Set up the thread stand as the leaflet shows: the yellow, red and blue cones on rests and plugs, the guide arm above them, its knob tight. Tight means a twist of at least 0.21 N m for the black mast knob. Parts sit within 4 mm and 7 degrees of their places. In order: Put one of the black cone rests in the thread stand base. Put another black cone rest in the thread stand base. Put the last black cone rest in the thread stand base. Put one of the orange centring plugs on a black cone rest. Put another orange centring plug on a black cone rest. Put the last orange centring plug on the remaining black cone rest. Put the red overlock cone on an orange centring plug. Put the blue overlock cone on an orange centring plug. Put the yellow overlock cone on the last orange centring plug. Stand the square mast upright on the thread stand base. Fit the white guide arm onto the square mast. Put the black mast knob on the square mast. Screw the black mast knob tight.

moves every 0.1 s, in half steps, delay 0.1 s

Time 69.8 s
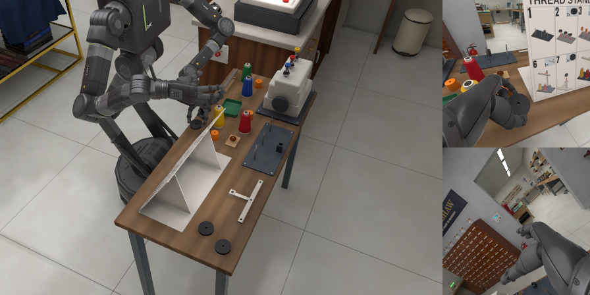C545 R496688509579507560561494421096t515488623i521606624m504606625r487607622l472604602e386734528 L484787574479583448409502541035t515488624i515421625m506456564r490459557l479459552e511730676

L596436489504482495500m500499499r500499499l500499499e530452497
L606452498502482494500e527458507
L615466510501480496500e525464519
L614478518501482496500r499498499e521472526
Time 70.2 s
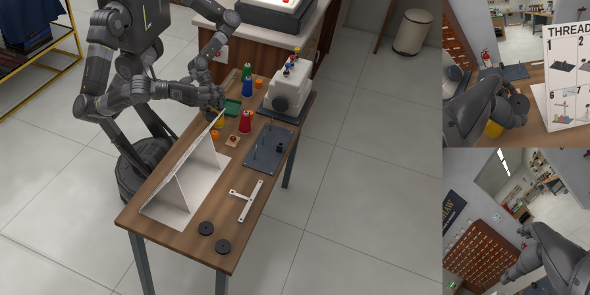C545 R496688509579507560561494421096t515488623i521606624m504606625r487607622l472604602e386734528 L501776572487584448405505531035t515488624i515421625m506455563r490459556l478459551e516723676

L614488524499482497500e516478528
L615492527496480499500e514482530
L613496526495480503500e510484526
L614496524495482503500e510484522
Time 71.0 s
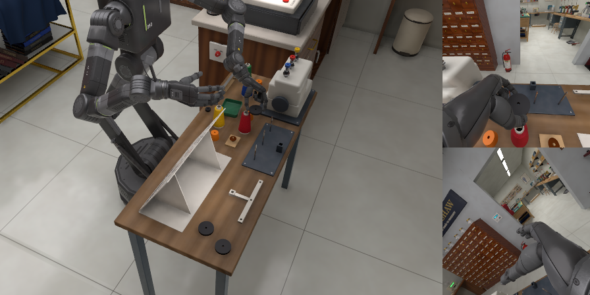C545 R496688509579507560561494421096t515488623i521606624m504606625r487607622l472604602e386734528 L552773580500582443400503505035t515488624i515421625m506455563r489457556l478458551e522714685

L573520507497490503500
L541532505497494503500
L514524502497496501500
L503508503
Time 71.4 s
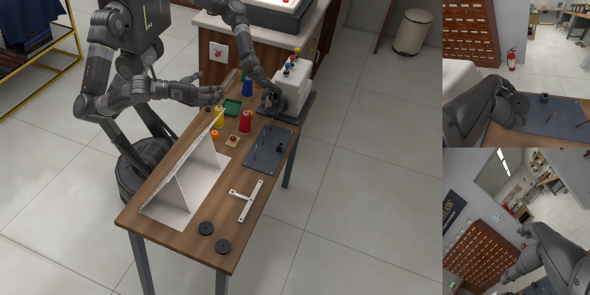C545 R496688509580507560561494421096t515488623i521606624m504606625r487607622l472604602e386734528 L565777581500581441400500499035t515488624i515421625m506455563r489457556l478458551e521715683

hold
hold
hold
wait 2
L497498501
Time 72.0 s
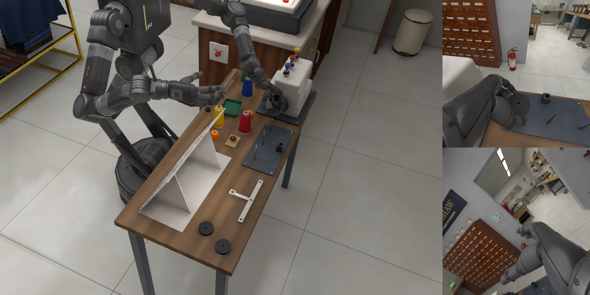C545 R496688509579507560561494421096t515488623i521606624m504606625r487607622l472604602e386734528 L566778581501581441400500498035t515488624i515421625m506455563r489457556l478458551e521717682

hold
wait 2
L499500502
L499504502e501496496
L499508502
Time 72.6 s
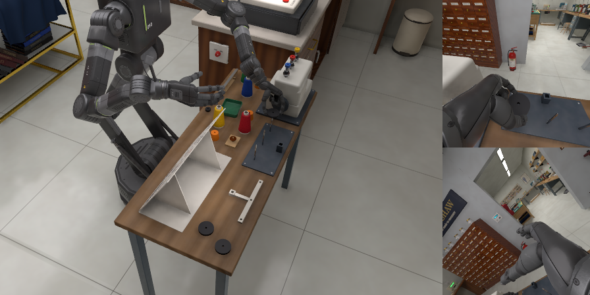C545 R496688509579507560561494421096t515488623i521606624m504606625r487607622l472604602e386734528 L566779581501581441400500498035t515488624i515421625m506455563r489457556l478458551e520716682

L499508502
L497510501
L497510501
L499510504
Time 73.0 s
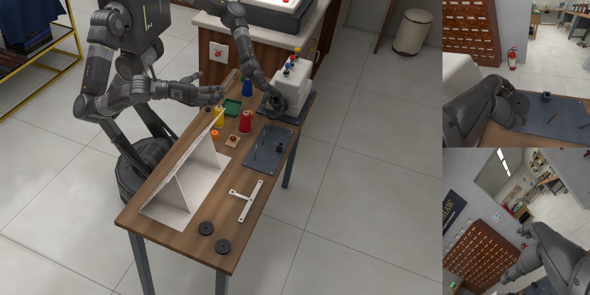C545 R496688509579507560561494421096t515488623i521606624m504606625r487607622l472604602e386734528 L566781581501581441400500498035t515488624i515421625m506455563r489457556l478458551e520717681

L501508504
L499506502
L499502502
hold
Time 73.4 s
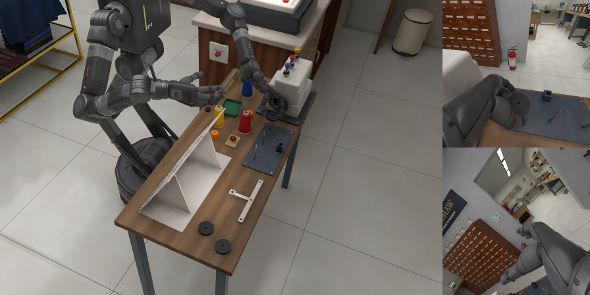C545 R496688509579507560561494421096t515488623i521606624m504606625r487607622l472604602e386734528 L566783581501581441400500498035t515488624i515421625m506455563r489457556l478458551e519719681

hold
hold
L499520502
L499544502
L497560501
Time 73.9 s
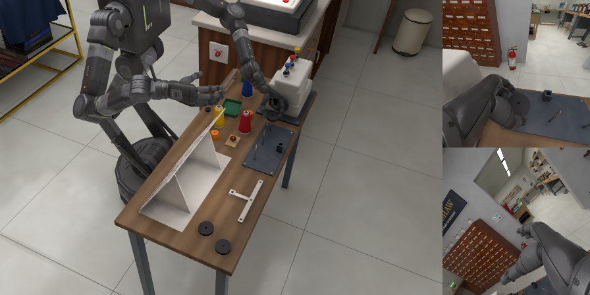C545 R496688509579507560561494421096t515488623i521606624m504606625r487607622l472604602e386734528 L566786581501581441400500498035t515488624i515421625m506455563r489457556l478458551e518721679

L499558502e480526477
L497558503
L499556504
L497544503
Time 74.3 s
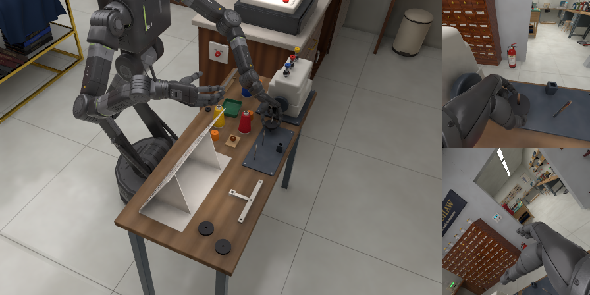C545 R496688509579507560561494421096t515488623i521606624m504606625r487607622l472604602e386734528 L566798581501581441400500498035t515488624i515421625m506455563r489457556l478458551e514727675

L499530502t502485499
L499512502
hold
hold
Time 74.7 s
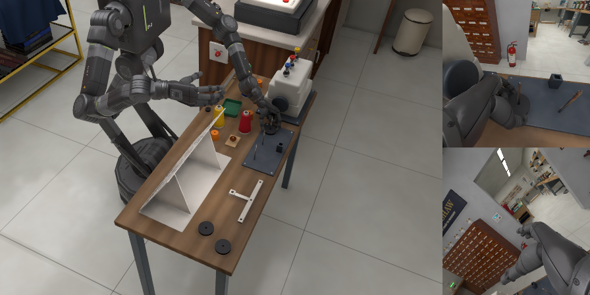C545 R496688509579507560561494421096t515488623i521606624m504606625r487607622l472604602e386734527 L566804581501581441400500498035t516488624i515421625m506455563r489457556l478458551e511729673

hold
Lt500492499i500508499
Lt499500500i500500501
Lt500501500i500499500
Lt500502500i500499500
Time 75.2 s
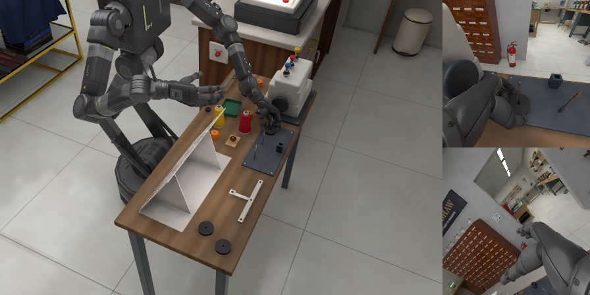C545 R496688509579507560561494421096t515488623i521606624m504606625r487607622l472604602e386734527 L565804581501581441400500498037t516489624i515419626m506455563r489457556l478458551e511729673

Lt500502500i500499499
Lt500503500i500498500
Lt500505500i500494500m500501504r500502504l500501503
Lt500503500m500500506r500501504
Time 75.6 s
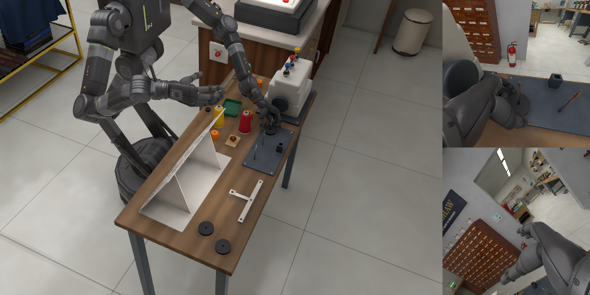C545 R496688509579507560561494421096t515488623i521606624m504606625r487607622l472604602e386734528 L566804581501581441400500498042t516493625i515416625m506455564r490457557l478459552e511729673

Lm500500506r500502507l501502506
Lm500500506r500500504
Lt499500500m500501505r500500503l500500503
Lm500501504r500500502l500500502
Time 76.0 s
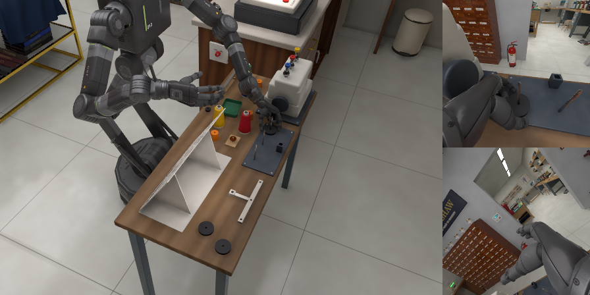C545 R496688509579507560561494421096t515488623i521606624m504606625r487607622l472604602e386734528 L566804581501581441400500498045t516494624i515413625m506456571r490459563l478461557e511729673

Lr500500502
hold
Lr500500501l501500501
Lr500501501
hold
L499492502t500503500i500497500r500501501
L497464501503504503500
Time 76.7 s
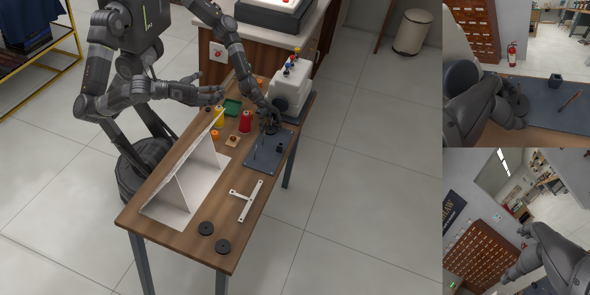C545 R496688509579507560561494421096t515488623i521606624m504606625r487607622l472604602e386734528 L565804581501581441400500498046t515495625i515412625m506457574r490460566l479461559e511729673

L496430501507508504500e539448523
L490402499515516507500e551420525
L479388500520522511500e552404521
L471384499519528512500e545400517
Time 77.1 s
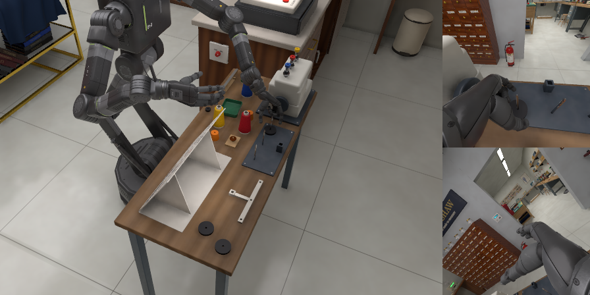C545 R496688509579507560561494421096t515488623i521606624m504606625r487607622l472604602e386734528 L563787581493585448400496507049t515497625i515410625m506457574r490460566l479461559e520716678

L467388498517530512500e535404515
L467402498512530508500e525422512
L470422496506526506500e515444511
L477464499503522505500
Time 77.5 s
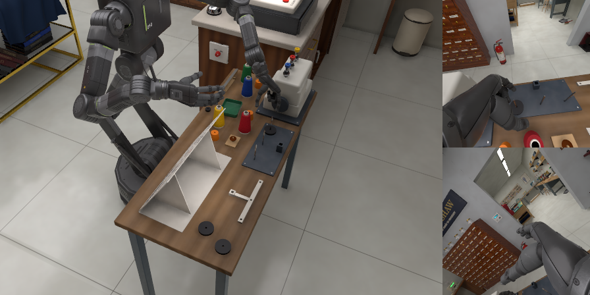C545 R496688509579507560561494421096t515488623i521606624m504606625r487607622l472604602e386734528 L557769580480588458403489523049t515497625i515410625m506457574r490460566l479461559e525702680

L485500495499516504500
L492516499499508502500
hold
L499498502
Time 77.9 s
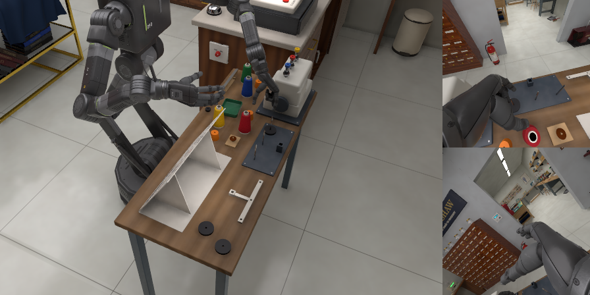C545 R496688509579507560561494421096t515488623i521606624m504606625r487607622l472604602e386734528 L555768579475588460406487532049t515497625i515410625m506457574r490460566l479461559e526700681

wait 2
B502498498
B508494492
B516487483
B524480473
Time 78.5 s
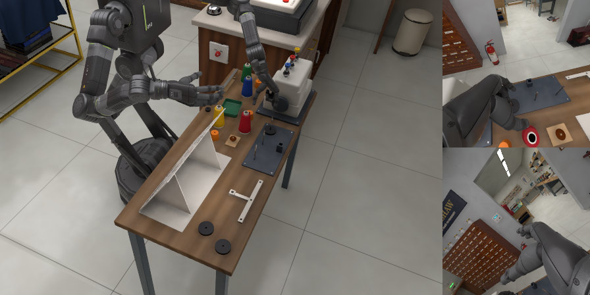C545 R495687508580507560560493420096t515488623i521606624m504606625r487607622l472604602e386734527 L554768577474588460406487533049t515497625i515410625m506457574r490460566l479461559e527700678

B532473465
B539467457
B544462452
B548458446
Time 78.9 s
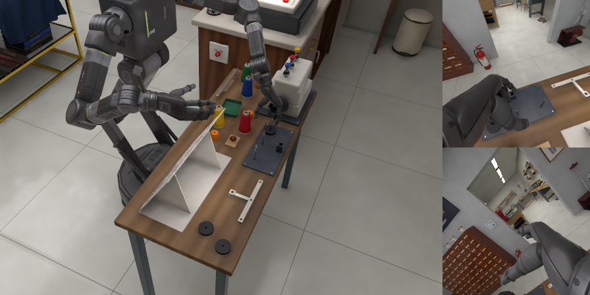C545 R489688487585507552552494415096t515488623i521606624m504606625r487607622l472604602e382734516 L554768550471588463410487541049t515497625i515410625m506457574r490460566l479461559e536700653

B551456443
B553454441
B553454441
B551455443
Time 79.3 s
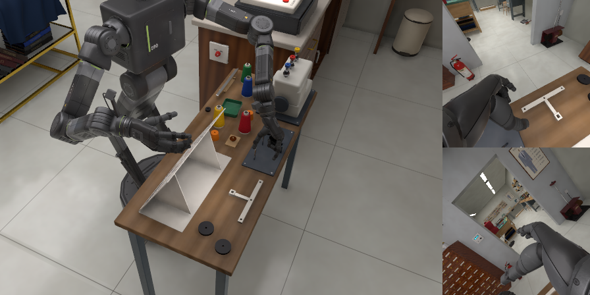C545 R474688451593507537538494408096t515488623i521606624m504606625r487607622l472604602e372734498 L548768503465588468418487555049t515497625i515410625m506457574r490460566l479461559e547700608

B549457445
B545461451
B539466456
B533472464
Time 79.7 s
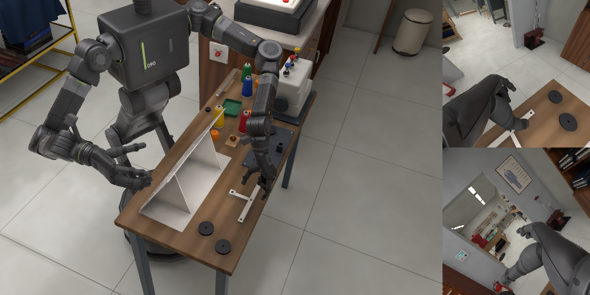C545 R450688416598507521521494402096t515488623i521606624m504606625r487607622l472604602e357734480 L533769455460588475429487569049t515497625i515410625m506457574r490460566l479461559e550700556

B526478471
B518486480
B510493489
hold
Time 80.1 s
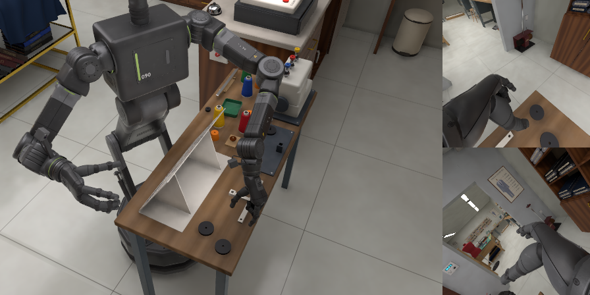C545 R438688403599507513514494401096t515488623i521606624m504606625r487607622l472604602e351734474 L523769435458588478434487574049t515497625i515410625m506457574r490460566l479461559e549700538

hold
hold
hold
hold
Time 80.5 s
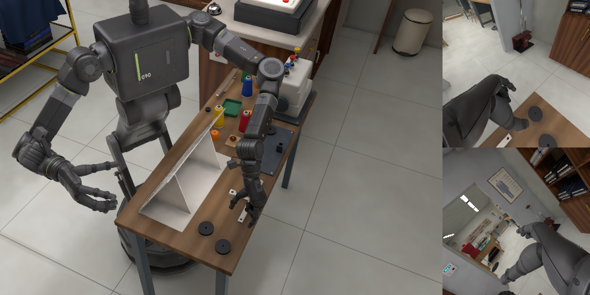C545 R438687404599507513513493401096t515488623i521606624m504606625r487607622l472604602e352734474 L524768436458588478434487574049t515497625i515410625m506457574r490460566l479461559e549700538

hold
hold
hold
hold
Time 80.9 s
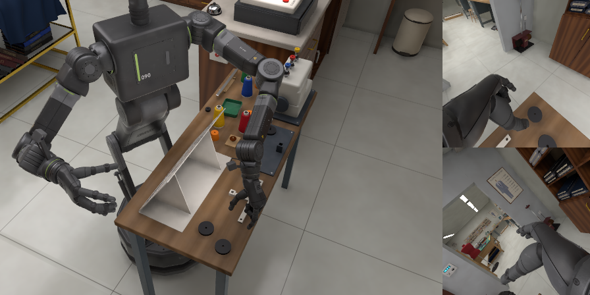C545 R438688403599507513513494401096t515488623i521606624m504606625r487607622l472604602e352734474 L523769435458588478434487574049t515497625i515410625m506457574r490460566l479461559e549700537

hold
L496522499497508501500
L489548494495516503500
L476570490491522503500
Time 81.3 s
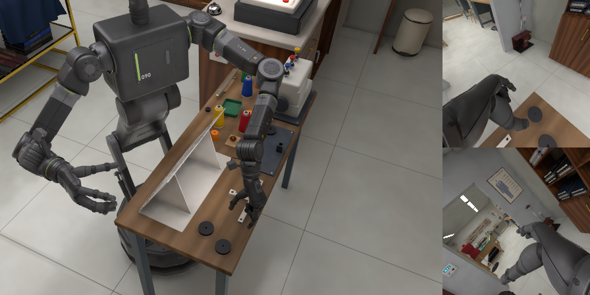C545 R438688403599507513513494401096t515488623i521606624m504606625r487607622l472604602e352734474 L523769435458588478436487575049t515497625i515410625m506457574r490460566l479461559e548701537

L466572487486524504500
L456570488482522503500e464550482
L453558489481520500500
L461546492483514501500
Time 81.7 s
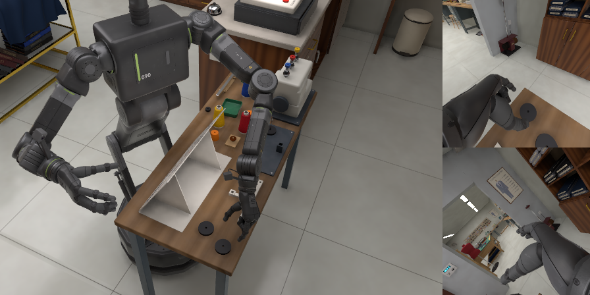C545 R438688403599507513513494401096t515488623i521606624m504606625r487607622l472604602e352734474 L517784432452585479449493586049t515497625i515410625m506457574r490460566l479461559e542711535

L477536495489510501500
L492520499494504500500
hold
hold
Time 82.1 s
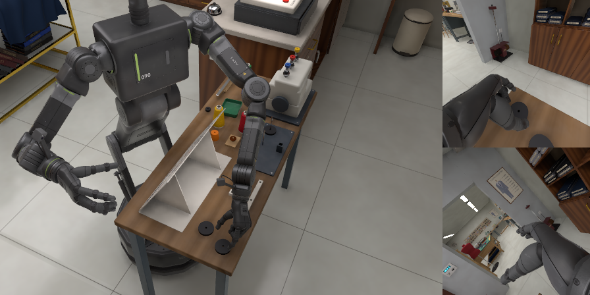C545 R438688403599507513513494401096t515488623i521606624m504606625r487607622l472604602e352734474 L511792430450583475456500590049t515497625i515410625m506457574r490460566l479461559e537717533

hold
hold
L499522502
L499544502e470524488
